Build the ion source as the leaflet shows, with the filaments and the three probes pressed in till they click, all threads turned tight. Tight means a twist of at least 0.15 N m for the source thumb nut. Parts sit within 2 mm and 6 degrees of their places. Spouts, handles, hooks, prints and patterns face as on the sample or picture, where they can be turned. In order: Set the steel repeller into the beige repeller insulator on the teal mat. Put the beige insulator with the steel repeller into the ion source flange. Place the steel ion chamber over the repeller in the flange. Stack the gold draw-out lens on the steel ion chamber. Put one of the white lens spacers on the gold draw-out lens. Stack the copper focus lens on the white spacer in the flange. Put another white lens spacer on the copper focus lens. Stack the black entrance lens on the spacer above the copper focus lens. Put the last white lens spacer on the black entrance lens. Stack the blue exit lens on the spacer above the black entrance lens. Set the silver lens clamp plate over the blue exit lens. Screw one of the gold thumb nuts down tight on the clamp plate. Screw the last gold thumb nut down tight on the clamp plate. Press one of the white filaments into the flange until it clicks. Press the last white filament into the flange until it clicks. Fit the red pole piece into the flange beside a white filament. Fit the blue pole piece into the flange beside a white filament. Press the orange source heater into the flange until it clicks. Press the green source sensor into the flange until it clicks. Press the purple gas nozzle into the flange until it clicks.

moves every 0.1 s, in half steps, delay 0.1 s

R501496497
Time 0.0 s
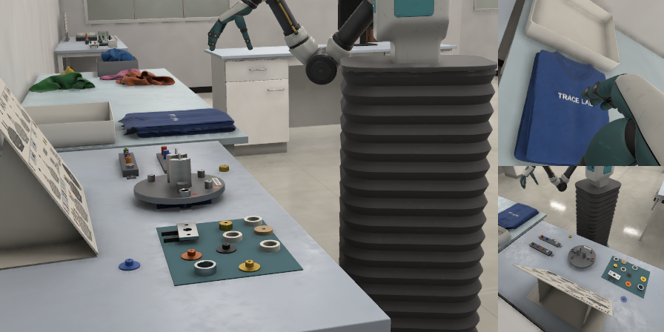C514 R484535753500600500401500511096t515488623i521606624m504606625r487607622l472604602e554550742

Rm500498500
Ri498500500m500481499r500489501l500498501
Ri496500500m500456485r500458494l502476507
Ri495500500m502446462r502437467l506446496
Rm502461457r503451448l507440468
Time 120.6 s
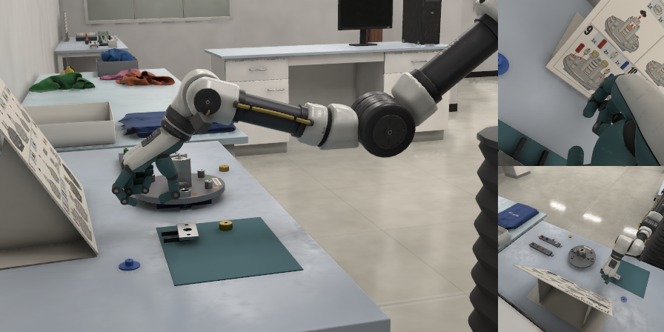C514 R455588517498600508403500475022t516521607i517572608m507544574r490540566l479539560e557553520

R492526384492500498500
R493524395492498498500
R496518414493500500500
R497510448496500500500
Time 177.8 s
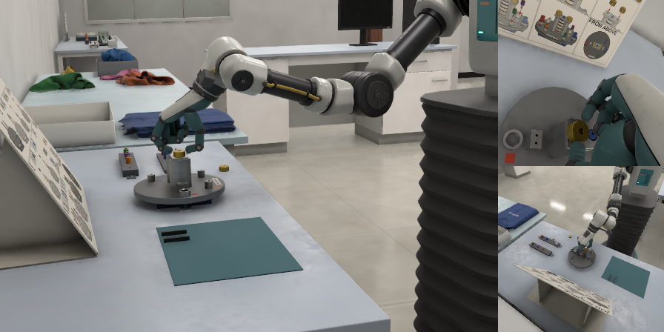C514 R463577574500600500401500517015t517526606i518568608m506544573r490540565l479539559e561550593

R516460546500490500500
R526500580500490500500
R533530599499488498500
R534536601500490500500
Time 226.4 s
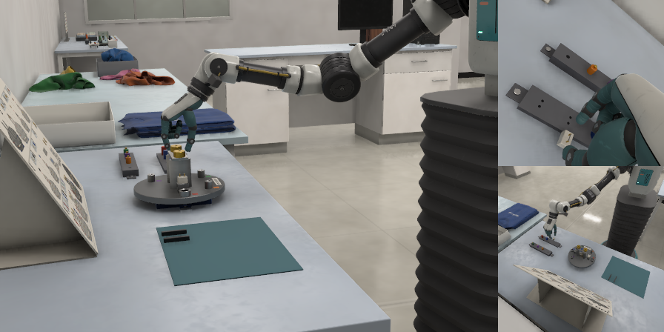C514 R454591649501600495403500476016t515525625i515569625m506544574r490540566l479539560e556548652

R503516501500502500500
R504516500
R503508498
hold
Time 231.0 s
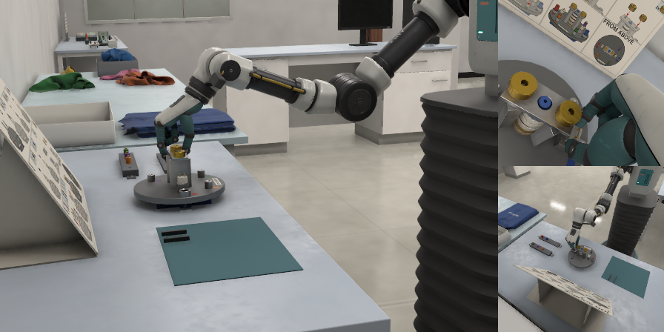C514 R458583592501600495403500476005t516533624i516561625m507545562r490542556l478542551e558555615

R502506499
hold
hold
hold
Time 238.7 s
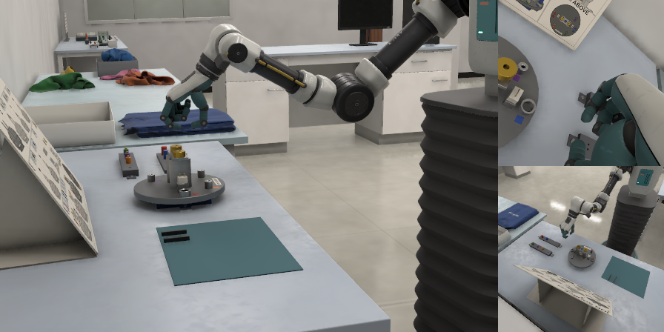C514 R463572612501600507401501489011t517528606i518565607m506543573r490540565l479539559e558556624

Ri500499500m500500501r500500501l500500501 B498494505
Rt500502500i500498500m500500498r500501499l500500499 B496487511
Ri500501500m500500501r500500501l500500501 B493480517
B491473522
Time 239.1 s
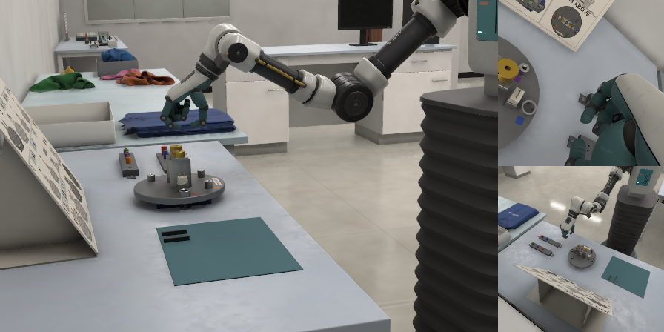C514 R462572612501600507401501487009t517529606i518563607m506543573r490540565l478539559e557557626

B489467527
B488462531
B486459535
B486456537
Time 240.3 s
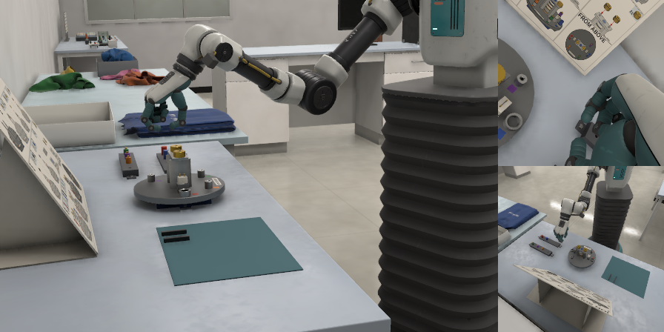C514 R451573612499600507408502460009t517530606i518565607m506543574r490540566l478539559e538556651

B494481516
B496487510
B498494505
hold
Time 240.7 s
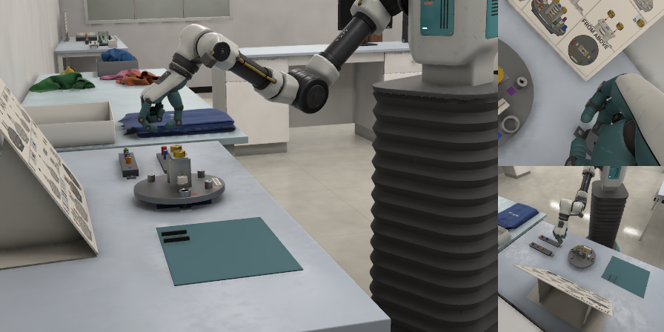C514 R449573611498600507411502455009t517530606i518565607m506543574r490540566l478539559e534556655

hold
hold
hold
hold
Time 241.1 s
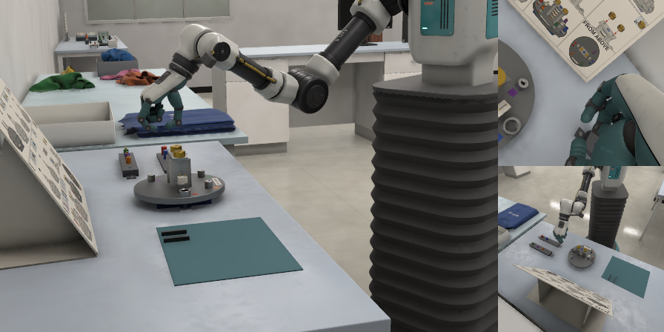C514 R449572611498600507411502455009t517530606i518565607m506543574r490540566l478539559e534557655

hold
hold
hold
R501502521504504502500
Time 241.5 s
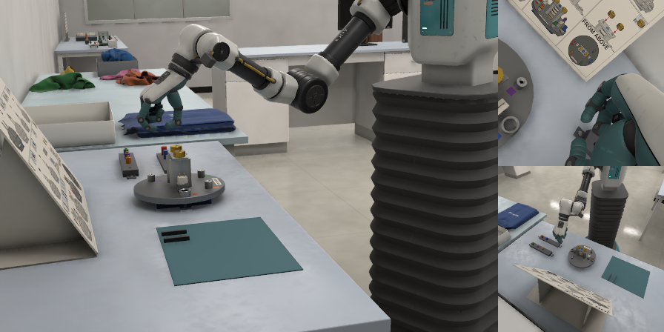C514 R449572611498600507411502455009t517530606i518565607m506543574r490540566l478539559e534557655

R497510546507508503500
R493520574511514503500
R489524588514516503500
R487528596515518505500
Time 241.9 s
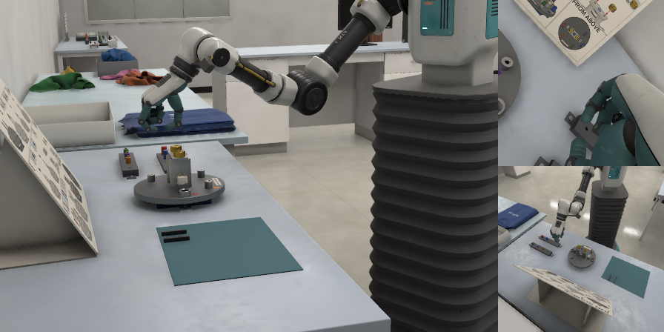C514 R447575621497599512408502461009t517530606i518565607m506543574r490540566l478539559e534558660

R488528598516518507500
R488528598516518507500
R489528599517518506500
R488530600516520504500
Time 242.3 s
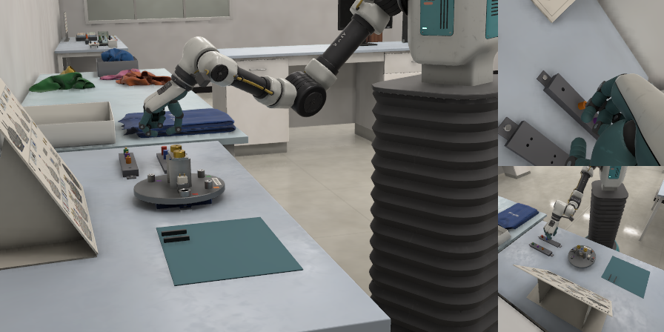C514 R445581638496598521404502471009t517530606i518565607m506543574r490540566l478539559e535561673

R488528598516520504500
R487528596515518505500
R488526593515518505500
R491524582513516506500
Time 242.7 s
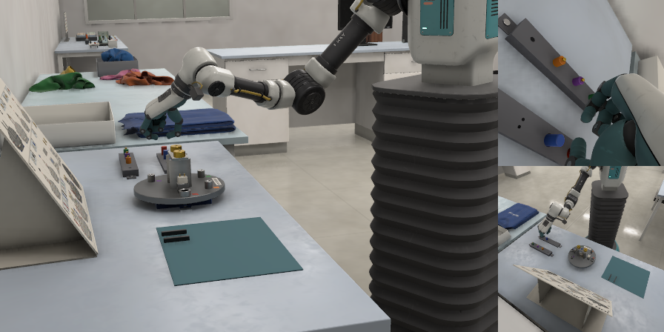C514 R442588659496594533401501485009t517530606i518565607m506543574r490540566l478539559e535561684

R494518564512512505500
R498508536
R500500516
hold
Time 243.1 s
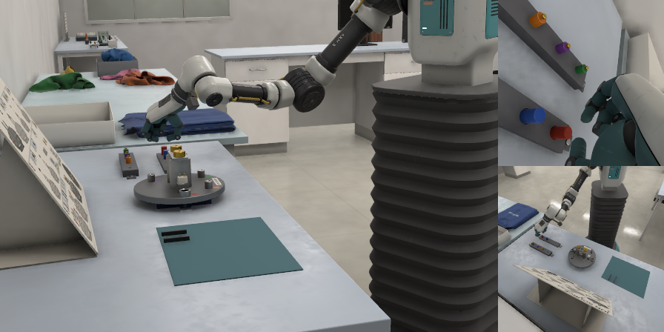C514 R440591670497592539400500492009t517530606i518565607m506543574r490540566l478539559e536561691

hold
hold
R503506498
R505514497
R505520497
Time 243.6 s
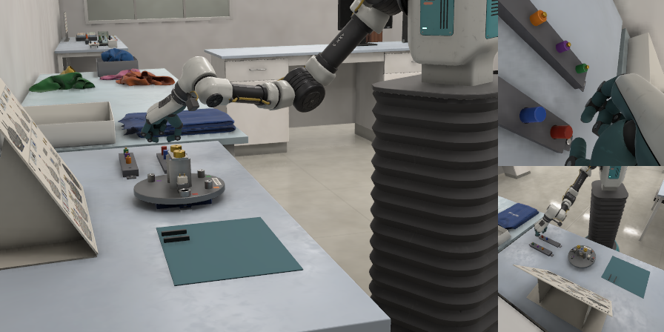C514 R440592671497592539400500491009t517530606i518565607m506543574r490540566l478539559e536561692

R504518500
R503518501
R503516501
hold
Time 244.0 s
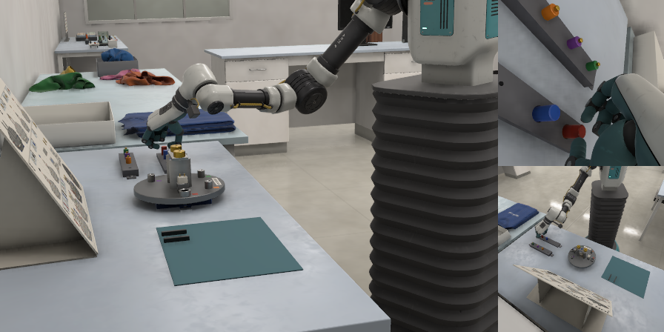C514 R441597671497592539400500491009t517530606i518565607m506543574r490540566l478539559e537562691

hold
R502496499
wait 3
Rt500504500i500495500
hold
Ri500495500
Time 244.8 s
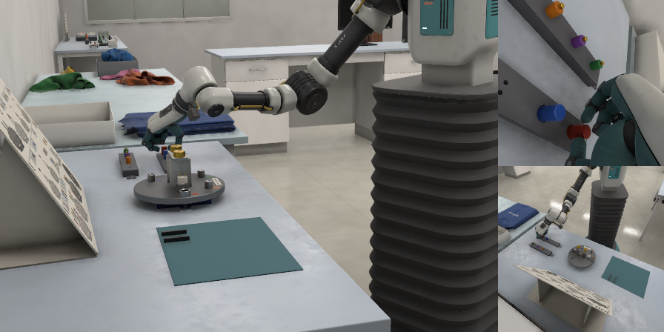C514 R441598671497592539400500491009t517530606i518565607m506543574r490540566l478539559e538562690

Rt501502500i501495500
Rt500499499i500499499
Rt501502499i501497498m500500498r500500498l501500499
Rt501505498i501495497m500500497r500500497l501500497
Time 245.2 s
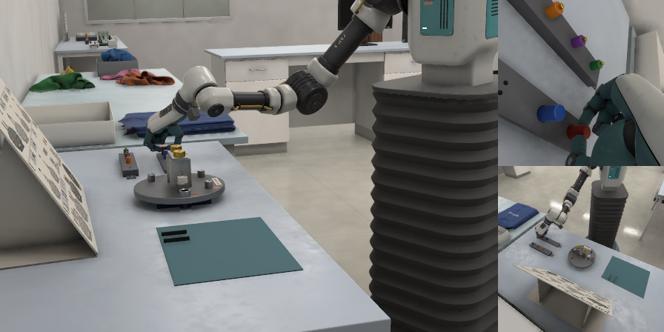C514 R441598670497592539400500491004t517533606i518559608m506543574r490540566l478539559e537562690

Rt501505498m500500497
Rt500506497i501493497m500500497r500500497l501500497
Rt500506497m500500497r500500497
Rt500505498i501494498m500500497r500500497l500500498
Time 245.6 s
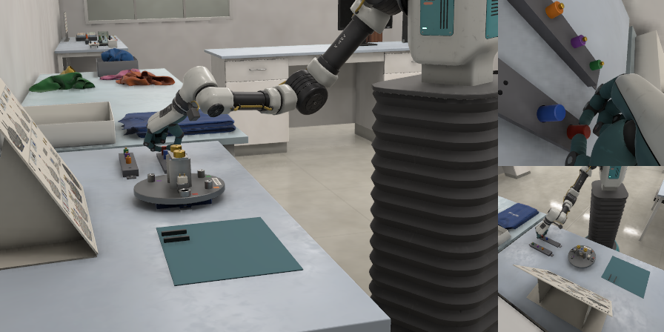C514 R441598670497592539400500491003t518534606i518559607m506543571r490540563l479539557e538562690

Rt500503499i501496498m500500497r500500497l500500498
R503494501m500500497l500501498
R503492501r499501498
R503488501m500501498l500501499
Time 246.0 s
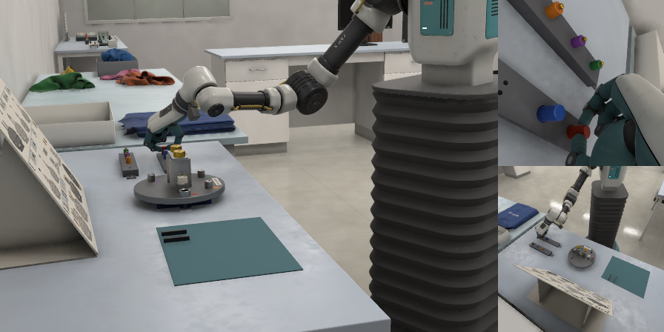C514 R441598670497592539400500491003t518534606i519559608m507543566r491540559l479540553e537562690

R503482501
R503476501m500501500r500502500
R502472499
R503466498500498500500
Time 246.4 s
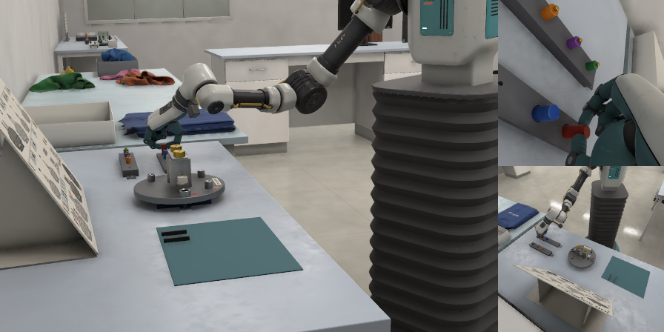C514 R441596671497592539400500491003t518534606i519559608m506544565r490541558l479541553e537562691

R503446498500494500500
R505426492500490500500
R512420462500484500500
R522432427500480500500
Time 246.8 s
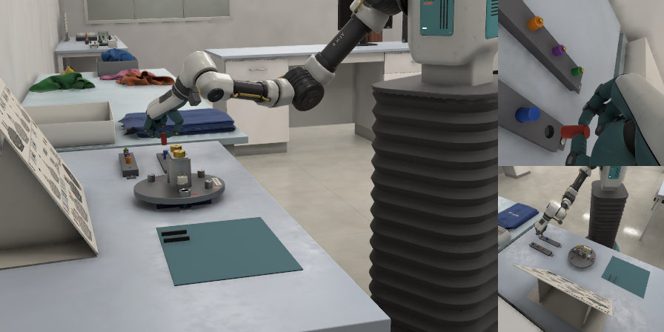C514 R441587670495592539401500488003t518534606i519559608m506545565r490542558l479541552e535560693

R527452398500478500500
R529466388500480500500
R530474382500480500500
R531476384500482500500
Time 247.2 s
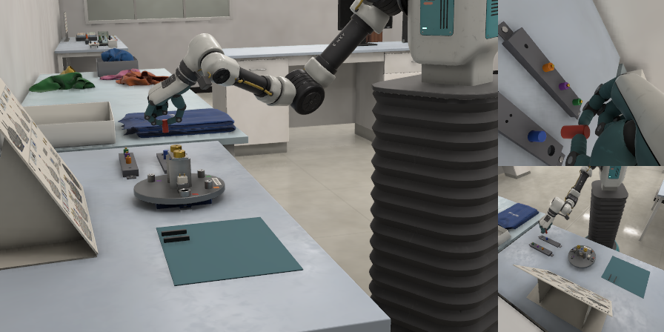C514 R444577656491592538403500476003t518534606i519559608m506545565r490542558l479541552e535562681

R531476384500482500500
R531476384500482500500
R531476384500480500500
R531476384500480500500
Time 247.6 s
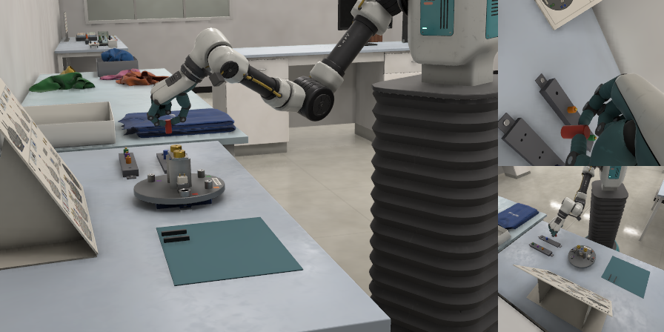C514 R450573631486592537407500463003t518534606i519559608m506545565r490542558l479541552e539562660

R530476382498480501500
R530476382498480501500
R531476384500480500500
R531474384500482500500
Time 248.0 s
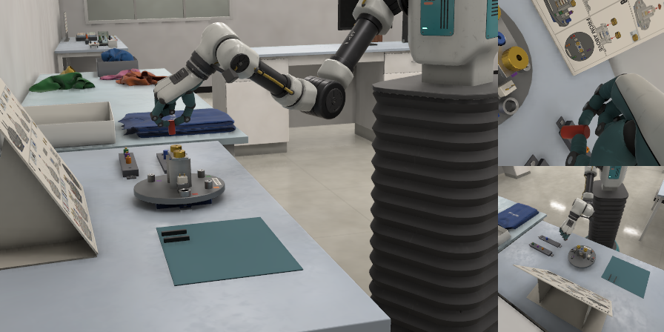C514 R454569610481592534412500453003t518534606i519559608m506545565r490542558l479541552e544559642

R531474384500482500500
R531476384498480501500
R533476383498480501500
R532480386498480501500
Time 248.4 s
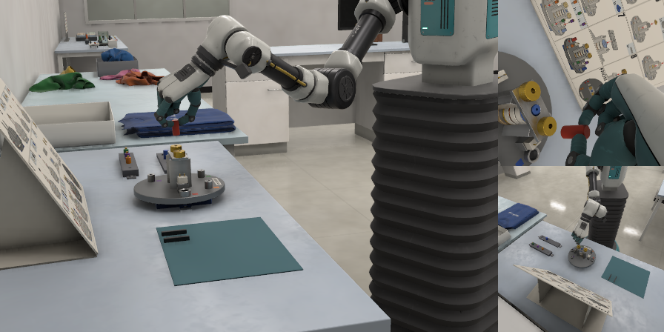C514 R460565585477592532420500440003t518534606i519559608m506545565r490542558l479541552e548551628

R529494392500482500500
R525516409500484500500
R518542440498490501500i501495498m500500499r500500499l500501500
R510564471t500504498i501494497r500500498l500501499
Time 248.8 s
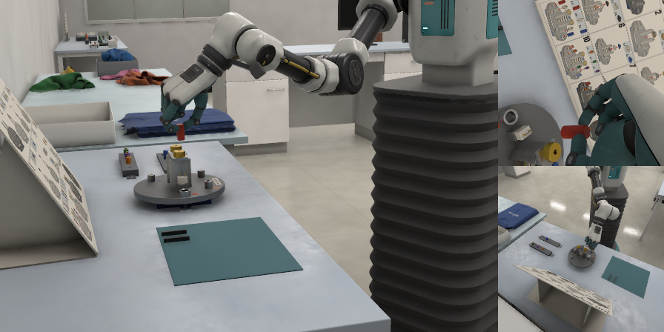C514 R464563566474592529427501432003t518534606i519559608m506545565r490542558l479541552e550542618

R505576492t500505498m500500498
R502578499r500501499
R503572501l500500499
R503560501500500500500t500503499i500496498
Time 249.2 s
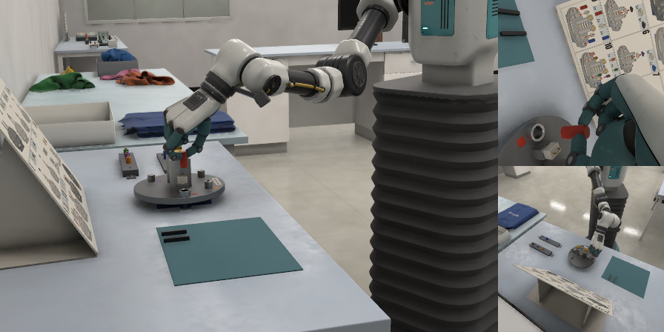C514 R466578560472592528429500430003t518534606i519559608m507545563r490543557l478542551e552544619

R503536501m500500501l500500501
Rr500499501
Rm500500502
hold
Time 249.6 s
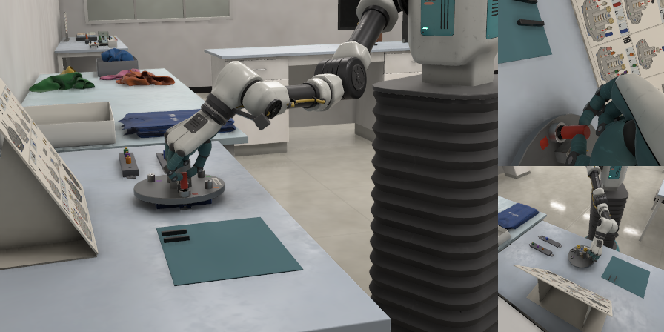C514 R466587560473592528429500430003t518534606i518559608m507545564r490543557l478542552e552545620

hold
R504500500
R505504497503502501500
R505508497
R503508498
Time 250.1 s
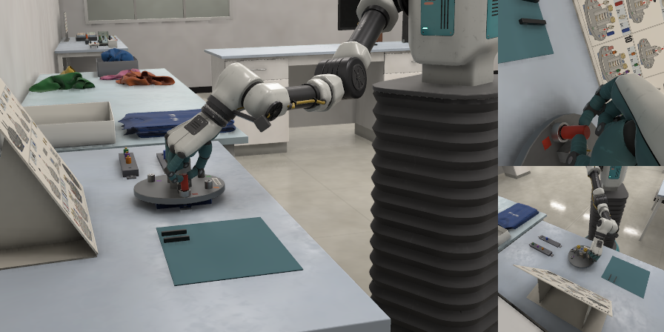C514 R466588560473592528428500430003t518533606i518559608m507545565r490542557l478542552e552545619

R503510501
R504510502
R503504501
R503500501
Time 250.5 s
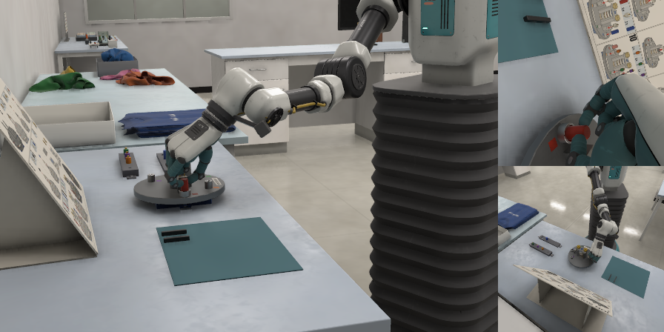C514 R466590560473592529428501431003t518533606i518559608m507545565r490542557l478542552e552545619

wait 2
Rt500502499
Rt500501500i500499500
Rt500499500i500501500
Rt500496501i500503500
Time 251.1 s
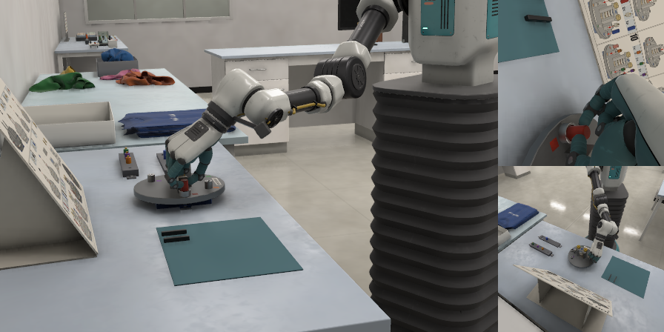C514 R466591560473592529428501431003t518533606i518559608m507545565r490542557l478542552e552545619

Rt500495500i500504499
hold
Rt500500499i499503500m500499504r500500502l501498502
Rt500501500m500499506r500500504l500499503
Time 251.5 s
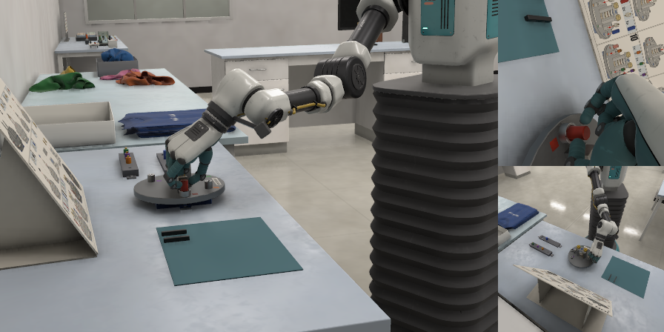C514 R466591560473592529428501431010t518528607i518563608m507545565r490542557l478542552e552545619

Rm500500506r500499503l500500503
Rm500500505r500499502l500500503
R503494501r500500502l500500503
R503482501r500500502
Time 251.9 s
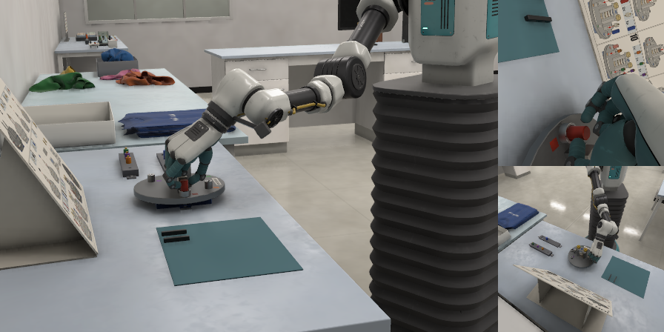C514 R466591560473592529428501431010t518529607i517565608m507544572r490541561l478541556e552545619

R503466501r500500502
R503444501497506499500r500500502l501500501
R501424502495512499500
R499406510492522498500r500500502
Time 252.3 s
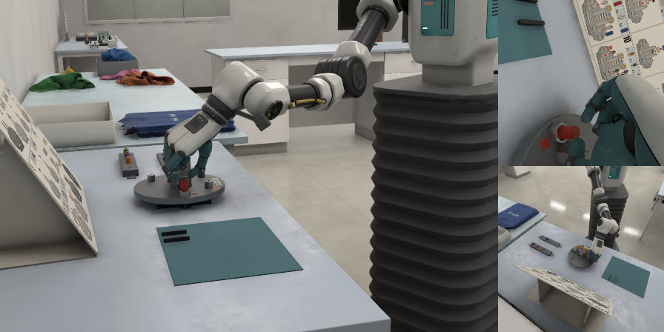C514 R466585560473592529427500431010t518529607i517565608m507544574r490541564l478540558e552544619

R497400523489528497500r500499501l500499501
R490424553487534498500
R481460586486534497500r500499501
R477496609488532495500
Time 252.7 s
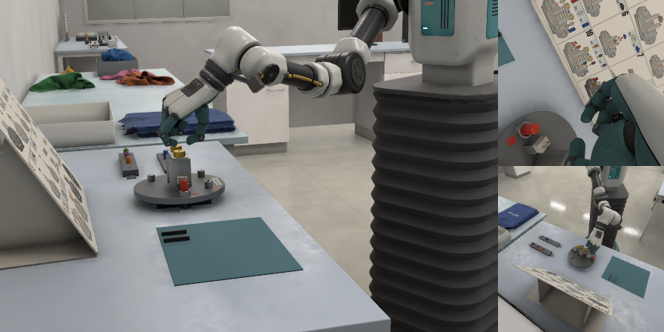C514 R466570563478594527419498442010t518529607i517565608m507544574r490541565l478540559e551542618

R476508617489530497500
R476514617489530497500
R478516616489530497500
R476516617489530497500
